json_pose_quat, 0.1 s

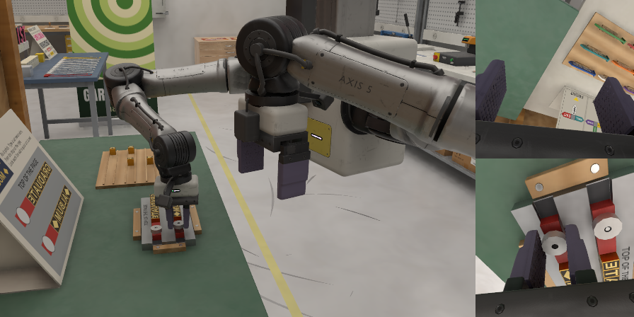R 364 -82 48, -1 0 -100, 91 -41 -1, 24. L 380 331 310, 0 0 -100, 0 100 0, 94. Base. Camera 706 846 551, -44 -83 -34, -88 47 0
{"right": {"position": [0.364, -0.082, 0.048], "rotation": [0.003, -0.841, -0.541, 0.001], "gripper": 0.024}, "left": {"position": [0.380, 0.331, 0.310], "rotation": [0.000, 0.000, -1.000, 0.000], "gripper": 0.094}, "base": [0.000, 0.000, 0.000]}

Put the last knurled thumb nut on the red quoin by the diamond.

{"right": {"position": [0.364, -0.082, 0.045], "gripper": 0.015}}
